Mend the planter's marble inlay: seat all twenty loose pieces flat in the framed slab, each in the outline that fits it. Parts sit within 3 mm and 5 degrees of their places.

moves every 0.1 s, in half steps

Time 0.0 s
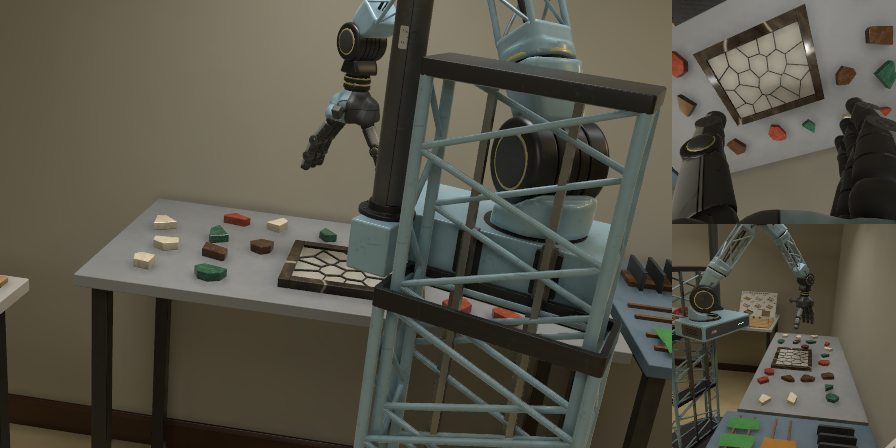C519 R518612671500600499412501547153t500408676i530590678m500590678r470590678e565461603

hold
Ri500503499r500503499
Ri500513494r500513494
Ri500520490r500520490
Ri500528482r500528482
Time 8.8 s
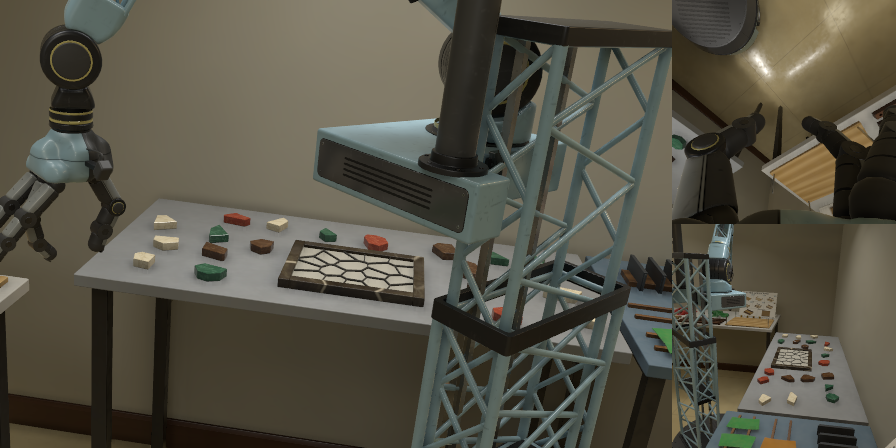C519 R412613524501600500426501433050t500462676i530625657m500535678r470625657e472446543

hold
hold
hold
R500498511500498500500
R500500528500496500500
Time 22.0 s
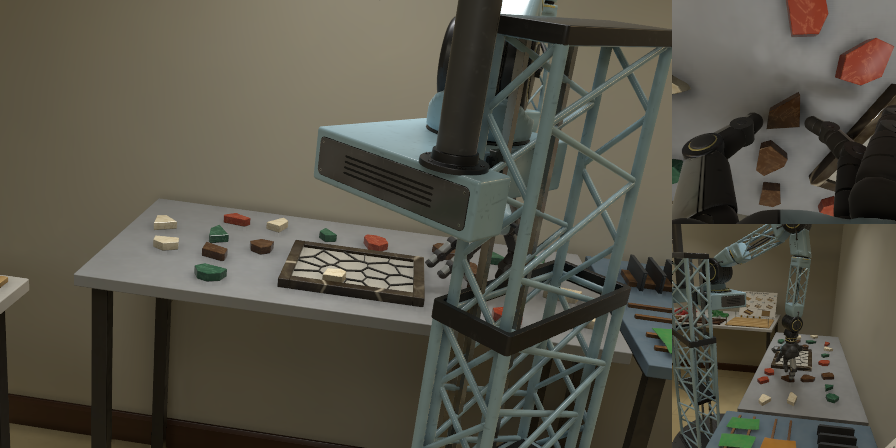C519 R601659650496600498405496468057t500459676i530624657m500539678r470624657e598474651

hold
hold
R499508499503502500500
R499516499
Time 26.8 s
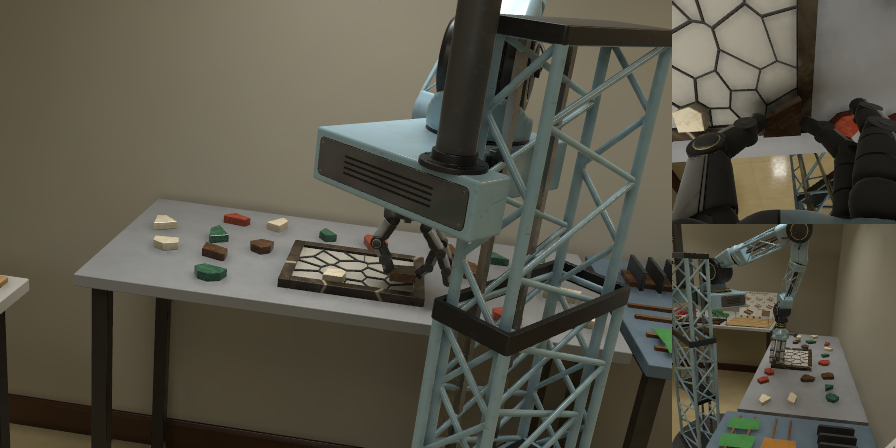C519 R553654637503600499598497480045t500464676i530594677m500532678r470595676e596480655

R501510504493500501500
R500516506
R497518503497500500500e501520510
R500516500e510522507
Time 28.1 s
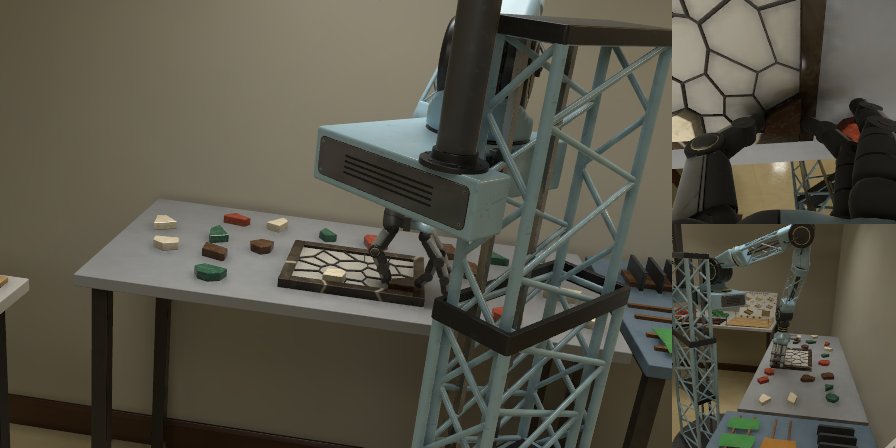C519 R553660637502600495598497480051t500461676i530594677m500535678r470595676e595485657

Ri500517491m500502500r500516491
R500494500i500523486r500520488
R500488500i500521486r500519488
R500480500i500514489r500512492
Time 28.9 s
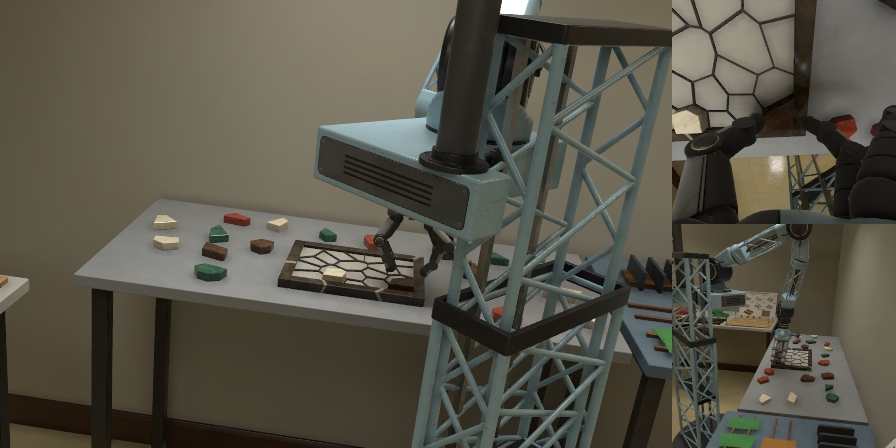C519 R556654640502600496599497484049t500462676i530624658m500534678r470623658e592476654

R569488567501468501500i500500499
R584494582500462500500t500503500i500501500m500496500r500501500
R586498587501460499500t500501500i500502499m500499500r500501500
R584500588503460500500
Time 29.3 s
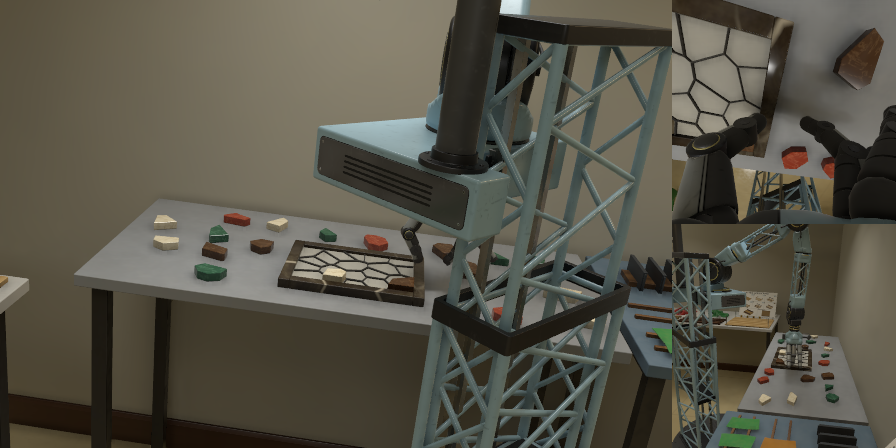C519 R573653657502600498599498512046t500464676i530625656m500532678r470625657e579468653

R590498588503460500500t500504499i500498502m500495499r500497502
R593498591501458499500t500499500i500499501m500500501r500499500
R596504594503456497500t500503500i500499501m500496500r500499501
R600510598503454497500t500500501i500501499m500502501r500502498
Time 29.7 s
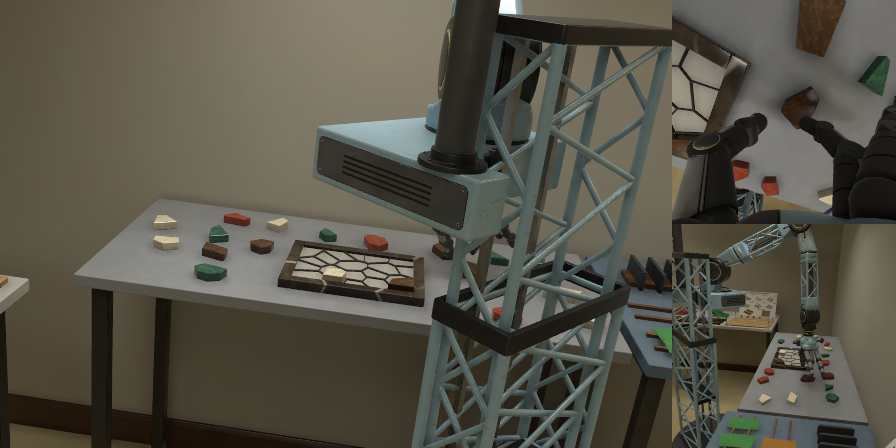C519 R593653676502600500591498542042t500465675i530624657m500530678r470624657e567471656

R604516599503454497500m500501500
R599520597503456497500e537552523
R590522588504460499500e545552520
R576518571504468499500e542544514
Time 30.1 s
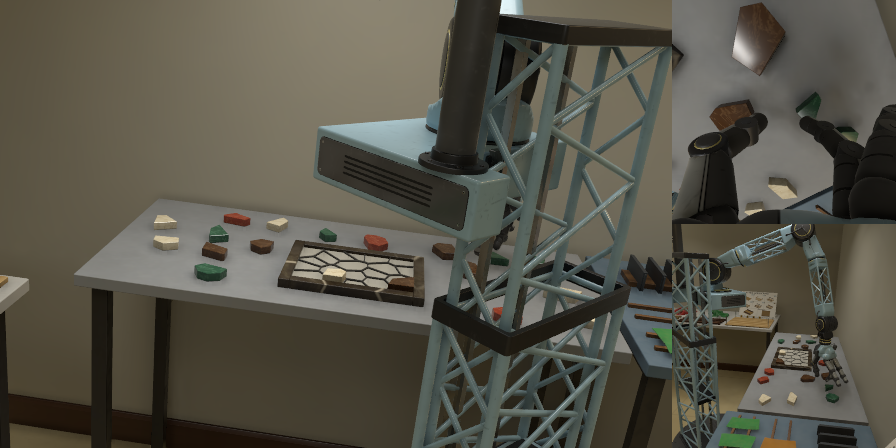C519 R613657696502600501573497568044t500465676i530623658m500532678r470624657e573482661

R548514545503480500500
R521510521501490499500
R506504506
hold
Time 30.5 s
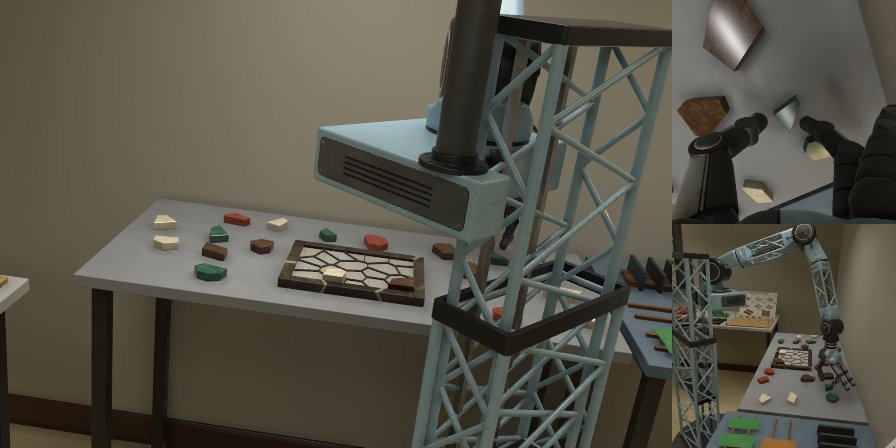C519 R617659700502600502568497573044t500465676i530623658m500532678r470624657e576487662

hold
hold
R500508503
R501518504503502500500
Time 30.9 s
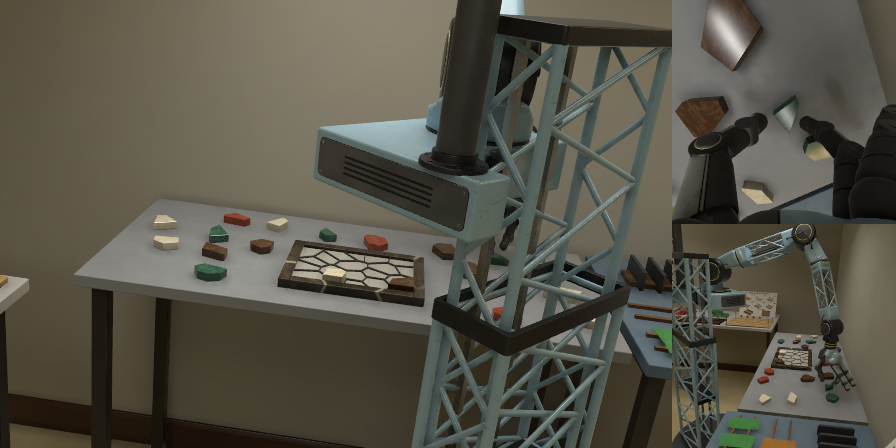C519 R617659700503600502569497573044t500465676i530623658m500532678r470624657e577487662

R500524503
R500526500t500502500m500498500
R500520500500500500500t500506500m500495500
R500514500t500509500m500491500
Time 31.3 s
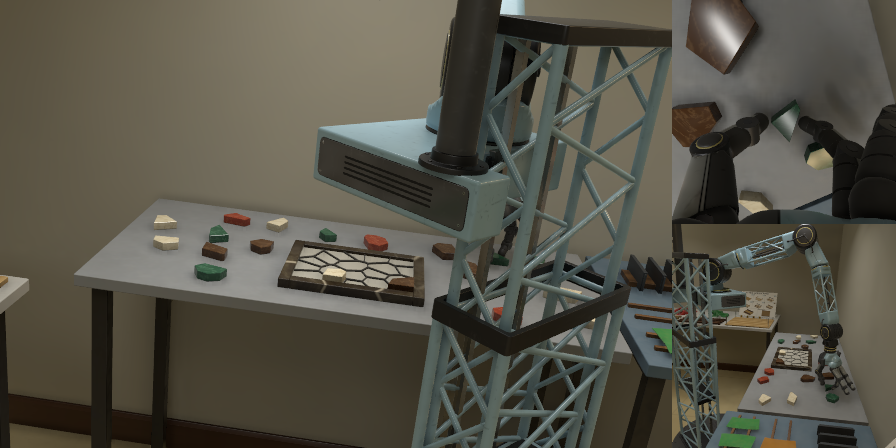C519 R618664701502600503569496572040t500467676i530623658m500530678r470624657e579491663

Rt500511500m500489500
Rt500505500m500496500
Rt500502499i500500499m500496498r500499501
Rt500505497i500497503m500491496r500497503
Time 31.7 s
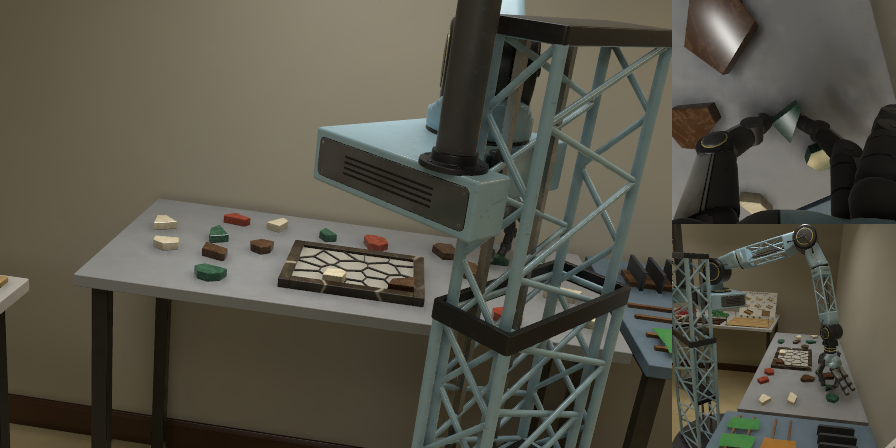C519 R618665701502600503569496572032t500471677i530621660m500527679r470624657e579491664

R500500500t500506497i500493506m500488495r500493506
R500490500i500492506m500489496r500492506
R500476500t500509498i500491507m500488497r500492506
R500464500i500493505r500492506
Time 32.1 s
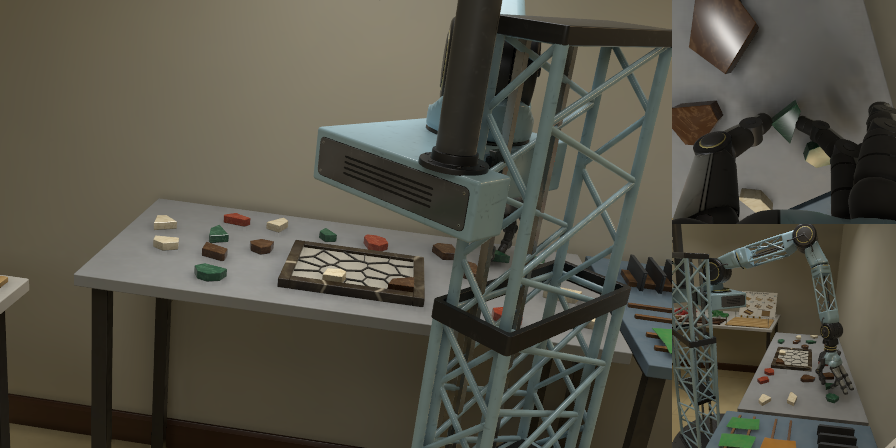C519 R618662701502600503569496572031t500472676i530613667m500526678r470615664e579490663

R499456499500498500500i500493504r500492505
R492454497500492500500i500496502m500487496r500492505
R480456494500480500500i500495503r500492505
R453468487500454500500i500493504r500493504
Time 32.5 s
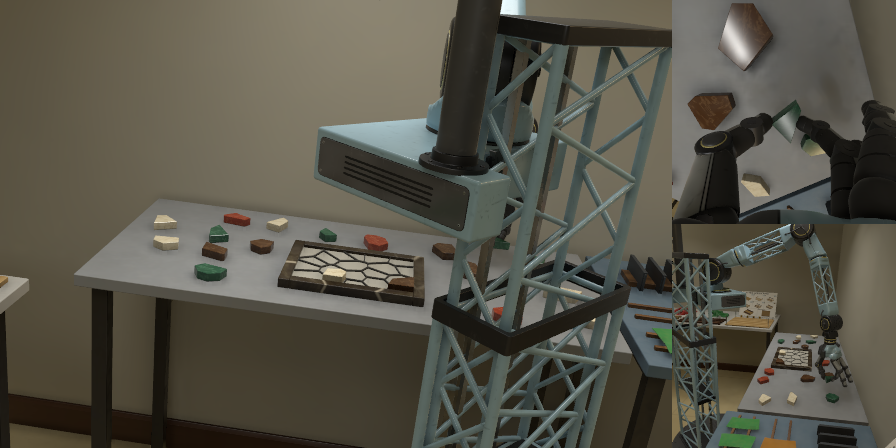C519 R615653700502600504561496579031t500472676i530606671m500526678r470606670e577482660

R429480483500428497500i500493504r500493504
R408492476500408497500r500493504
R398496474500396497500i500496502r500494503
R397498473499394499500r500494503
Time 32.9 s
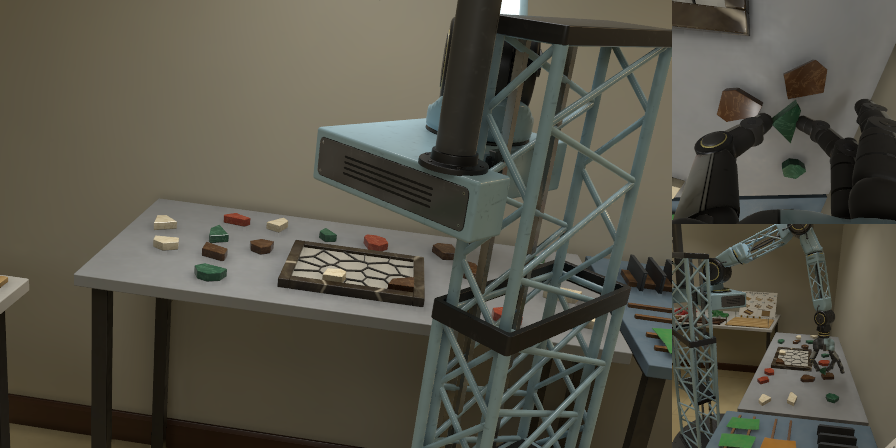C519 R596652695501600506497494600031t500472676i530599675m500526678r470598674e578474656

R397500473499394499500
R395500474500394497500i500498501r500497502
R395500474501394499500
R395500474500394497500
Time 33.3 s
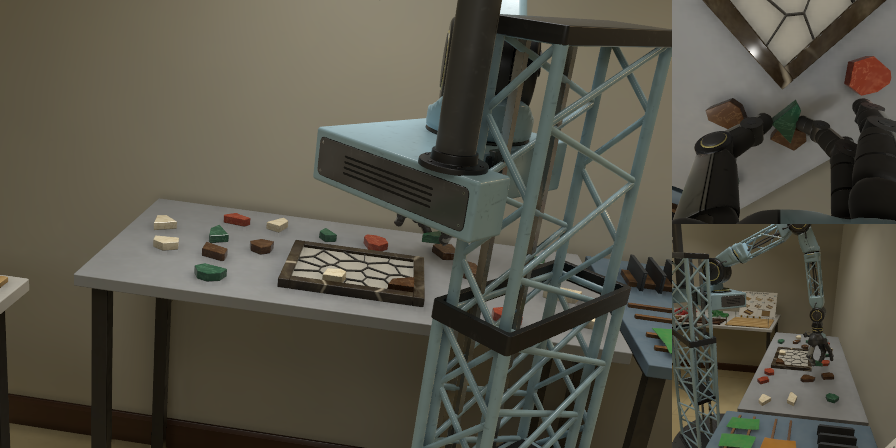C519 R574652689498600506428495569031t500472676i530598675m500526678r470595676e574471655

R397500473500394497500
R394502473500394497500
R395502474500394494500
R395504474500394494500
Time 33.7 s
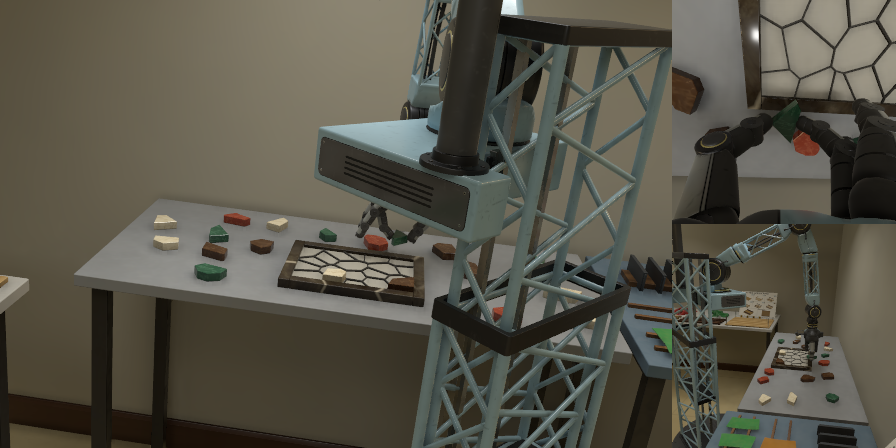C519 R552652684498600504400498498031t500472676i530597676m500526678r470595676e562470655

R395506474500396494500
R404508474500404494500
R415508477501416496500
R439506484500442497500
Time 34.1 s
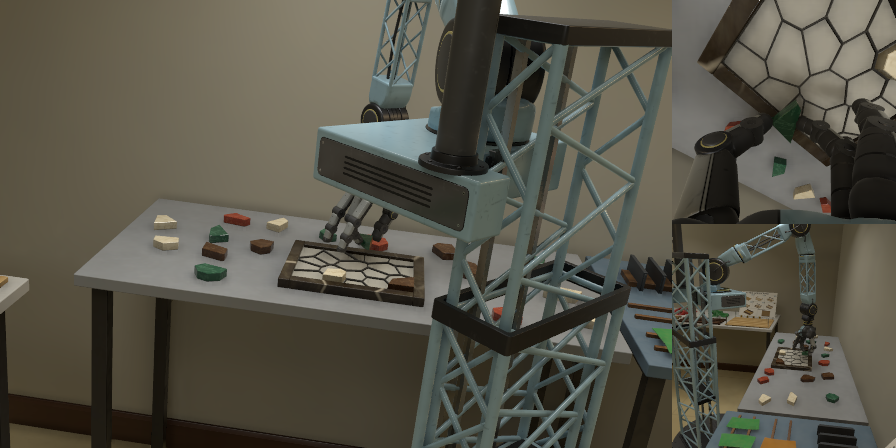C519 R533654679499600503423501436031t500472676i530597676m500526678r470595676e545471654

R468504493499468499500
R490502499500488500500
hold
hold
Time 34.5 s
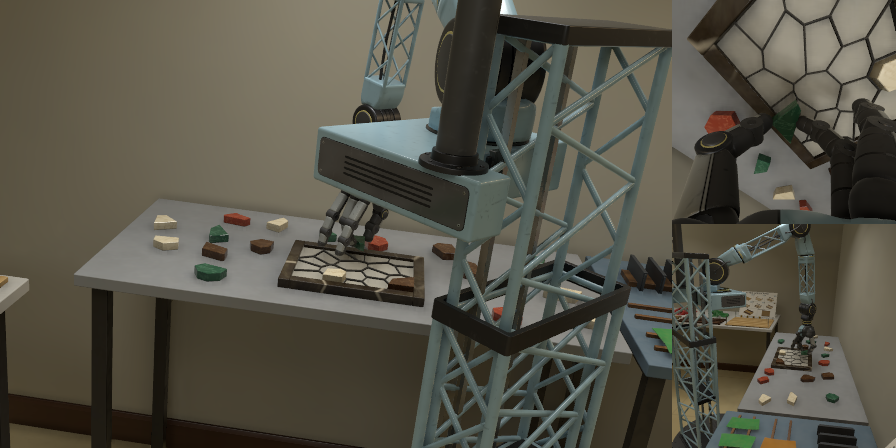C519 R531654678499600503429501430031t500472676i530597676m500526678r470595676e542472654

R500498500500500500500
hold
R503504500500502503500
R504512499503506506500
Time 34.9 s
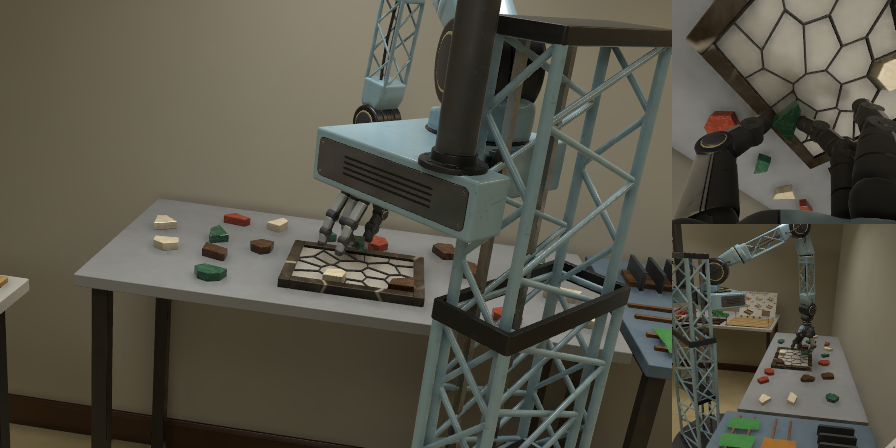C519 R531655678498600503428501430031t500472676i530597676m500526678r470595676e543472654

R506518500
R500520500
R497518500
R500516500t500506498i500499500m500490497
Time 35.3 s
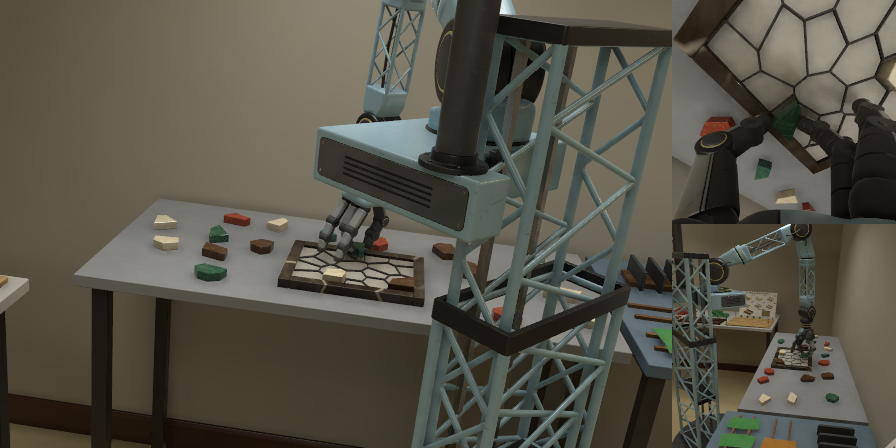C519 R531659678497600504427500431031t500472676i530597676m500526678r470595676e543475656

R501510501t500502499m500497499
R500506500t500499500i500501500m500501500
Ri500501500
R500502497t500499500m500501500
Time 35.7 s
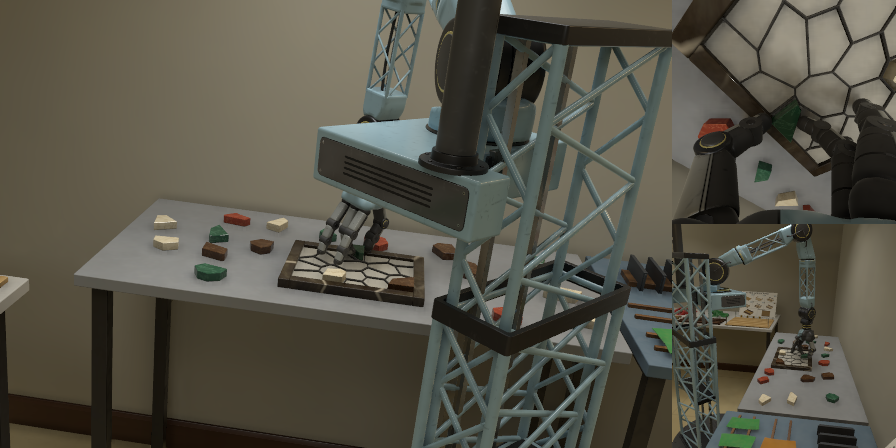C519 R531660679497600504427500431034t500471676i530598676m500528678r470595676e542477657

Rt500499500
Rt500497500m500502500
R500500500
hold
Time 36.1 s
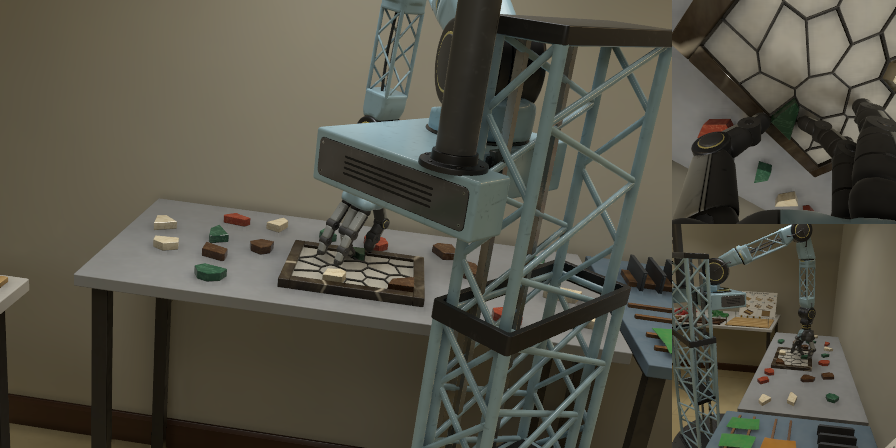C519 R531660678497600504427500431038t500469676i530598676m500530678r470595676e542477657

R500498500i500505497r500505497
R500494500i500514491r500516491
R500488500i500516490r500517491
R500482500i500516489r500516490
